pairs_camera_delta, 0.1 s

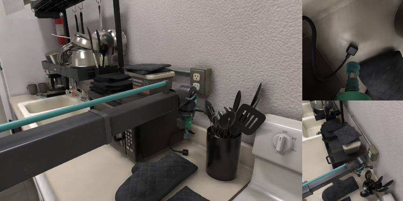R 152 157 862, 4 96 29, 48 23 -85, 40. Camera 1403, -4 -96 -29

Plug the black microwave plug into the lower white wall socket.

position x=+0 y=+10 z=+3 rotation rx=+0.0 ry=-0.1 rz=+0.0
